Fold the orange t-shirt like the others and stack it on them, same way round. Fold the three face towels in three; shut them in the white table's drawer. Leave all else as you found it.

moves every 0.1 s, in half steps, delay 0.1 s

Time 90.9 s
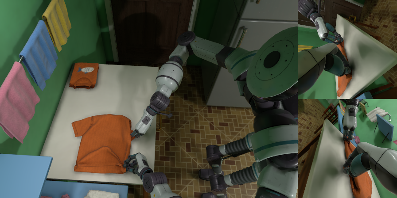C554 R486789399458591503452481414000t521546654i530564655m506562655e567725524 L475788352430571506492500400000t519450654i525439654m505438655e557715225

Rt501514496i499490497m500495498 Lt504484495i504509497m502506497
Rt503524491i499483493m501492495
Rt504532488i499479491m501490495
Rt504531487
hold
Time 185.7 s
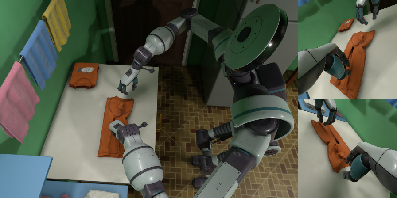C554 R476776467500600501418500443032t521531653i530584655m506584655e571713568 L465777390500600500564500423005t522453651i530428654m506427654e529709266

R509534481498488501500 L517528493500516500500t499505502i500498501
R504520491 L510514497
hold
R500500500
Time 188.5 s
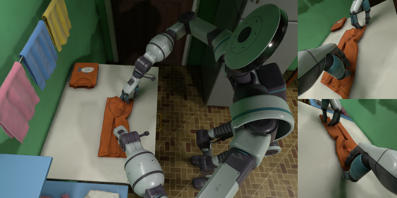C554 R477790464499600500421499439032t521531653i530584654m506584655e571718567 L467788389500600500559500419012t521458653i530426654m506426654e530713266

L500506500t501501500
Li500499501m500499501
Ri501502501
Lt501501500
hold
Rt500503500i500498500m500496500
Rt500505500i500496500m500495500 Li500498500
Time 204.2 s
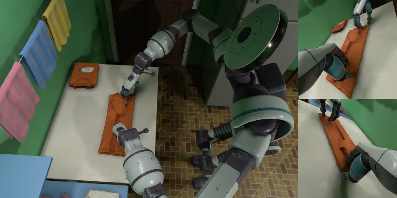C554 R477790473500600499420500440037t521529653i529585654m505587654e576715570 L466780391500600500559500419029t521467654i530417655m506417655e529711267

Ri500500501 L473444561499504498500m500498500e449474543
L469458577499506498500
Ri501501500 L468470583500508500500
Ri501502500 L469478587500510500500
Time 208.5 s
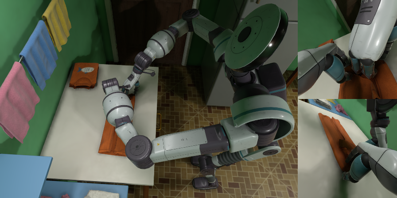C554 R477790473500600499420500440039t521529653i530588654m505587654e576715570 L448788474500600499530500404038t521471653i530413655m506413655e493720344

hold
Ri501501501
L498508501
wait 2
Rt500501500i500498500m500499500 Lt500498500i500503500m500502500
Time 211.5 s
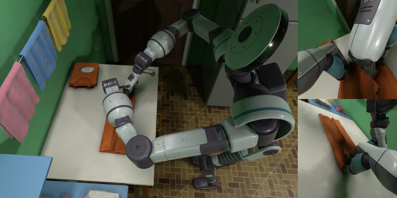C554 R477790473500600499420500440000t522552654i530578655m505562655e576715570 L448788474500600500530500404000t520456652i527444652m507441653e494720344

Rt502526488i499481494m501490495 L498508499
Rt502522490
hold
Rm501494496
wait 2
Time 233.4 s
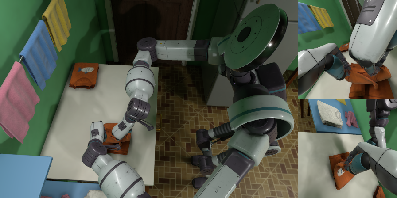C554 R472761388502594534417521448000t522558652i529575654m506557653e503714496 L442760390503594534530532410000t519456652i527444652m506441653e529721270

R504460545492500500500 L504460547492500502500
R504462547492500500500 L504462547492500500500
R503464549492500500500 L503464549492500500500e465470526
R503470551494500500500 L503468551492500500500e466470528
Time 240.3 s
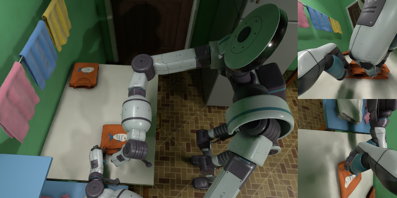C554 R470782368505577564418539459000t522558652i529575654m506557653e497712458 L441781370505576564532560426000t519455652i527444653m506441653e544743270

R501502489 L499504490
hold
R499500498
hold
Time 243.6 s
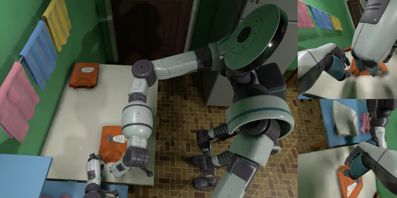C554 R472777352504584554417533455016t521540653i530576655m506576654e497712448 L440776354504584555534550420017t522460653i530423655m506423654e547735263

R523468508484504502500 L512470499489492497500
R523470508484504502500 L510470497489492497500
R522472511486502502500 L510474499488492495500
R522474511488502501500 L511476501491492496500e506466482
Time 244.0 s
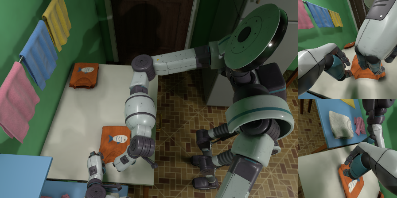C554 R477770354503591542415525453016t521540653i530576655m506576654e497712459 L443769353503589546540541418017t522460653i530423655m506423654e549726257

R517478510492502502500 L509480502493494498500
R512484507494502502500 L506486498495496497500
R505492505 L502492499
hold
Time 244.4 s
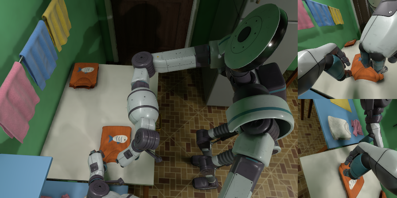C554 R480766355502593537414521453016t521540653i530576655m506576654e497712463 L444766353503591542544537418017t522460653i530423655m506423654e550722255

hold
hold
R495494514496502501500t500498500i500501500m500501501 L497494503496496499500t500502500i500498500m500498500
R488488532492504502500t500495500i500505500m500505501 L494488508493490498500t500506500i500495500m500495500
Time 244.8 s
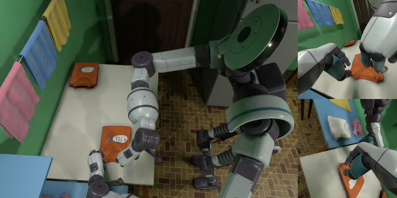C554 R479766356503593537414521453016t521540653i530576655m506576654e497712463 L444766353503591542544537418017t522460653i530423655m506423654e550722255

R480482555488506503500t500492500i500508500m500508500e508506568 L492482515491484496500t500509500i500491500m500491500
R471482570486508504500t500490500i500510500m500510500e513510586 L491482521486480493500t500511500i500490500m500490500
R465484580483510505500t500489500i500511500m500511500 L488482526483478492500t500511500i500489500m500489500
R460486583482512503500t500491500i500509500m500509500 L487486528483476492500t500508500i500492500
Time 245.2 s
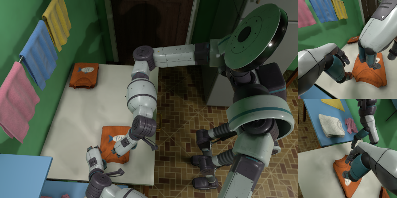C554 R475763367502596529412515456035t521530653i530586655m506586655e498713476 L442763356502594535555528421037t522471653i530413655m506413654e548717255

R456490582482512503500 L489490530483474492500
R453496581482512501500 L490494532483472492500
R451502579482510501500 L491502537483472492500
R447508580481510499500 L492508541486474493500
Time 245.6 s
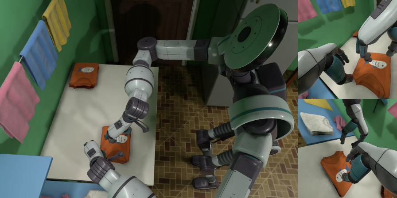C554 R464761385502599514408507462049t521524653i530593655m506593655e506715502 L439762363503597523573513433049t522477653i530407655m506407654e541711257

R442512578483512498500e541524576 L492514541486474493500
R442520576483512498500 L495520543485474492500e460496529
R439526568483512498500 L495524543485474492500
R440532564483512498500 L497530542486474493500
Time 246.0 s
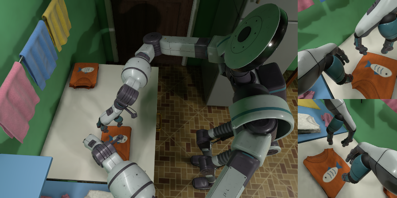C554 R452765401505600502405505469049t521523653i530593655m506593655e514719517 L438765371506599514585503447049t522477653i530407655m506407654e533711263

R445542550487510499500 L498538538487476497500
R454552535490508501500 L499544529489482499500
R463548518492506502500 L501542518492488500500
R475538509496504501500 L501532510494492502500
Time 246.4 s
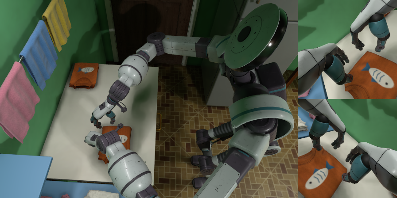C554 R442775408505600493403504475049t521523653i530593655m506593655e519725521 L438774377506600507591498460049t522477653i530407655m506407654e528715270

R488520503 L502518506
R498508501
L502500499500500500500
hold
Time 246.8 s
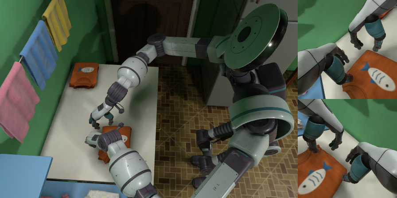C554 R440778409505600493403503476049t521523653i530593655m506593655e519726521 L438776378505600506592498461049t522477653i530407655m506407654e527716271

hold
hold
R502504499t500498500i500502500m500502500 L498506501t500502500i500498500m500498500
R501510498 L498510501
R499518498 L498518501
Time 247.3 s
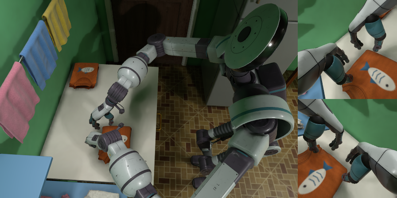C554 R440778409505600493403503476052t521522653i530594655m506595655e519726521 L438777378505600506592498461052t521478653i530406655m506406654e527717271

R499524498 L498522501e499504502
R499526498 L498526501e499504502
R501526498 L498526501
R501524498 L498526501
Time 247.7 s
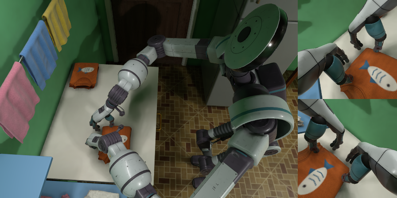C554 R440783408505600493403503476053t521522653i530595655m506595655e519728520 L437781378505600506592497461053t521478653i530405655m506405654e527718271

R501526498 L499524502
R499520498 L498520501
R500514500 L498514501
R500506500
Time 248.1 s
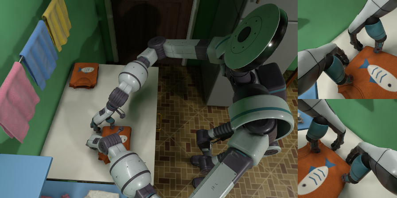C554 R440788408505600493403503476053t521522653i530595655m506595655e520731519 L437786378505600506592497461053t521478653i530405655m506405654e527720272

L500502500
hold
Rt501499500
Lt500501501
R500504500 L500504500
R500506500 L500506500
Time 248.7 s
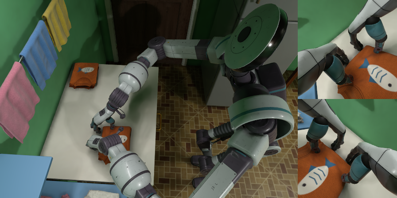C554 R441788408505600493403503476053t522521653i530595655m506595655e520731519 L437787378505600506592497461053t521479654i530405655m506405654e527720272

R500508500 L500506500
R500508500 L500506500t500501500
R500510500
R500508500
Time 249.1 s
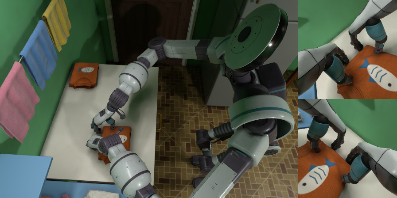C554 R441789408505600493403503476053t522521653i530595655m506595655e520731519 L437787378505600506592497461053t521479654i530405655m506405654e527721272

Rt499499500 L500508500
R500508500 Lt500501499
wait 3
Rt500501500i500497500m500498500 Lt500499501i500502500m500501500
Rt500504500i500494500m500495500 Lt500496501i500505500m500505500
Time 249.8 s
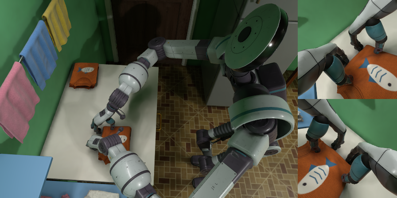C554 R441790407505600493403504476053t521521653i530595655m506595655e520731519 L437787378506600506592497461054t521479653i530405655m506405654e527721273

Rt500505500i500494500m500495500 Li500505500
Ri500494500m500495500 Lt500495500i500505500m500505500
Rt500504500i500494500m500495500 Lt500495500i500505500m500505500
Rt500504500i500493500m500495500 Lt500495500i500505500m500505500
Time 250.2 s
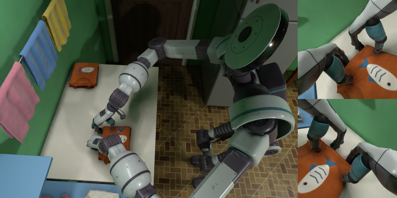C554 R441790407505600493403504476044t521524653i530587655m506589655e520731519 L437787378506600506592497461045t521477653i530411655m506411654e527721273

Rt500505500i500493500m500495500 Lt500495500i500506500m500505500
R498510501t500505500i500493500m500495500 Lt500494500i500506500m500505500
Rt500506500i500493500m500495500 Lt500493500i500506500m500505500
Rt500502500i500493500m500495500 Lt500493499i500506500m500505500
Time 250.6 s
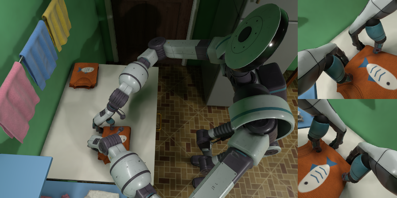C554 R441790407506600493403504476034t521525654i530578655m506582655e520731519 L437787378506600506592497461034t521473654i530419655m506418654e527721273

Ri500493500m500495500 L498510501t500493499i500506500m500505500
Ri500493500m500495500 Lt500493499i500506499m500505500
R498508499i500492500m500495500 Lt500499500i500506500m500505500
Ri500492499m500494500 Li500505500m500505500
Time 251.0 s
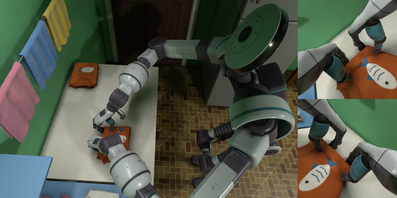C554 R441790407506600493403504476028t521525654i530571656m506577655e520731519 L437787378506600506592497461024t521469653i530426654m506424654e527721273

R498510501i500491499m500494500 Li500505500m500505500
Rm500494500 Li500506500m500505500
Rm500494499 L500508500i500506500m500505500
Ri500497499m500494499 Li500506500m500505500
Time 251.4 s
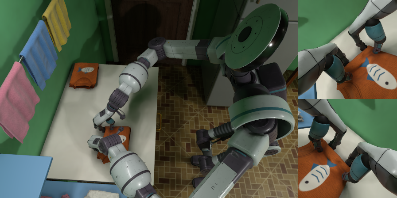C554 R441790407505600493403504476021t521525654i530563655m506570655e520731519 L437787378506600506592497461019t521470653i530431655m506430655e527721273

Rm500494500 Li500507499m500506500
Lm500506500
Rm500495500 L499510498m500506500
Rt501517498i500494498m500497498 Lt500490498i499505498m500502498
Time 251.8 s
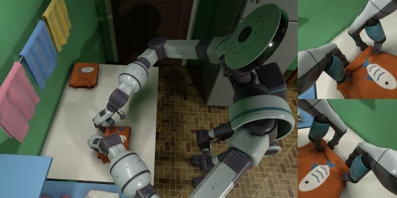C554 R441790407505600493403504476017t521525654i530561654m506564655e520731519 L437787379506600506592497461013t521470653i530438655m506436655e527721273

Rt502527494i499488495m500494496 Lt501479496i499511496m501504497
Rt503535491i499482492m500492495 Lt502470492i499517492m501507495
Ri499485493m500492496 Lt503472491i499517492
Lt503473491m500507497
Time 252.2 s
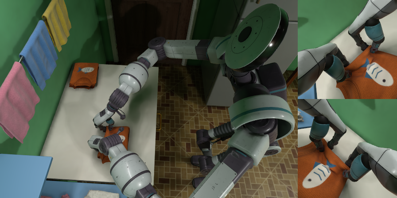C554 R441790407505600493403503476003t522535653i528558653m506560653e520731519 L437787378506600506592497461002t521463653i528440654m506440653e527721273

Rt503528491m501492497
Lm501507497
Rt503529491 Lt502472491
L498510501m501507497
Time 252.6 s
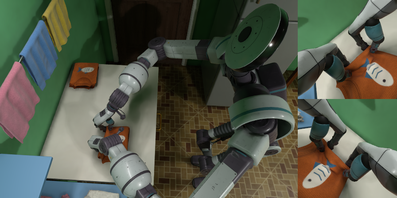C554 R441790407505600493403503476003t521536653i528558653m505559654e520731519 L437787378506600506592497461002t522462653i529440654m506441653e527721273

hold
hold
Lm501508496
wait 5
L498508501
hold
hold
L499510498
hold
L498510501
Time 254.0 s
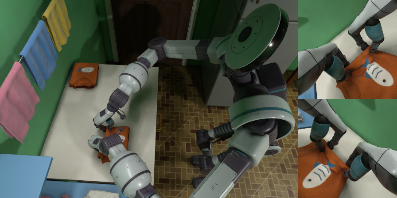C554 R441789407505600493403503476003t522536653i528558653m505559654e520731519 L437787378505600506592497461001t522462653i529440654m507441654e527721273

L498510501
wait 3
R501502502 L500502500
R502494501 L502494499
R502482501 L504482499
R504470499t503529491 L506470498
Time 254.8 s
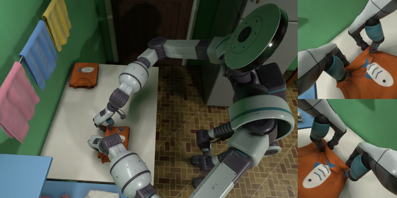C554 R441789407505600493403503476002t522536653i528559654m505559654e520731520 L437786378506600506592497461001t522462653i529440654m507441654e527720272

R508462498 L506460498
R510460499 L508458500
R508460500 L508460500
R508460498 L508462500
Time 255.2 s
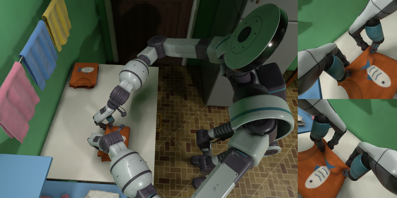C554 R443781407505600493403503476002t522537653i528559654m505559654e519727521 L439778378505600506592498461001t522462653i529440654m507441654e528717270

R508462498 L506462500e498478494
R506464500 L506464498
R506470500 L504470499
R504480499 L504480501
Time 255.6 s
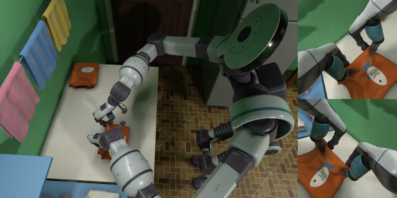C554 R444773407505600493403503476002t522537653i528559654m505559654e519724522 L440770378505600506592498461001t522462653i529440654m507441654e528714269

R502490499
L500498500
hold
hold
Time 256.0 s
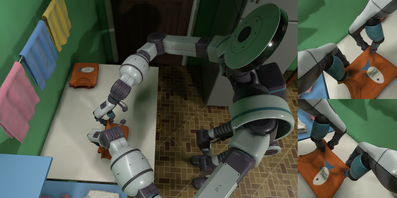C554 R445771407505600493403503476002t522537653i528559654m505559654e518723522 L441768378505600506592498461001t522462653i529440654m507441654e528713269

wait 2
R502492499 L502490499
R504480501 L504480501
R505468503 L507468502
R507462504 L507462504
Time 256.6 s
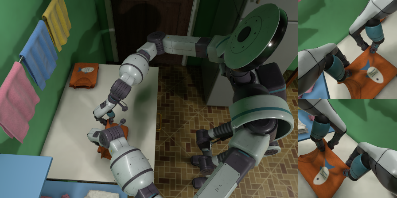C554 R445768407505600493403503476002t522537653i528559654m505559654e518721522 L441766378505600506592498461001t522462653i529440654m507441654e528712269

R508456506 L506456507
R505452511 L505452511
R502452516498502501500 L504452515e487478506
R504454522499502502500 L501454520501500502500e487480506
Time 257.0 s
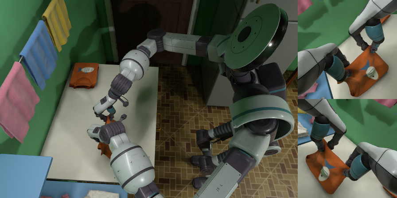C554 R446760409505600493403503476002t522537653i528559654m505559654e518718524 L442757379505600506592498461001t522462653i529440654m507441654e527710269

R503458528500500506500 L501458527503500505500e486484510
R502460531498500509500 L502460531504498507500e488490509
R501466533496500509500 L501468533504498507500
R501472533496502509500 L501472533504500507500
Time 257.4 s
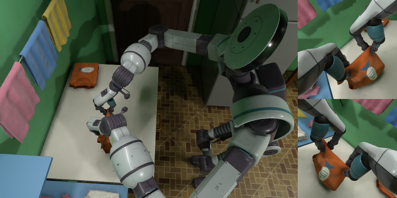C554 R446750415499600491403497477002t522537653i528559654m505559654e521714531 L443747386501600509592502462001t522462653i529440654m507441654e523706271

R499480529498502507500 L499480527504500507500
R499488521499500504500 L499486521
R499494511 L499494511
L499498502501500502500
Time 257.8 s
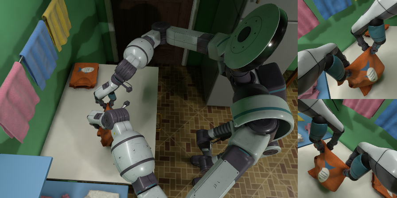C554 R446746420495599490403492477002t521537653i528559654m505559654e525713535 L442744391497599511592507462001t522462653i529440654m507441654e521706273

R500500500
hold
hold
hold
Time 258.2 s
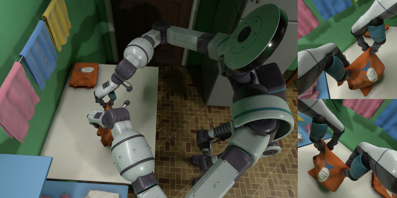C554 R446746420495599490403492477002t522537653i528559654m505559654e525713535 L442744391496599511592508462001t522462653i529440654m507441654e522707273

hold
hold
hold
hold
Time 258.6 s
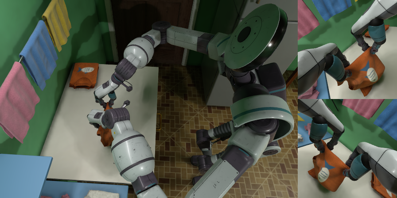C554 R446746420495599490403493477002t522537653i528559654m505559654e525713535 L442744391496599511592508462001t522462653i529440654m507441654e522707273

B500498500
B501494500
B501490500
B502486500
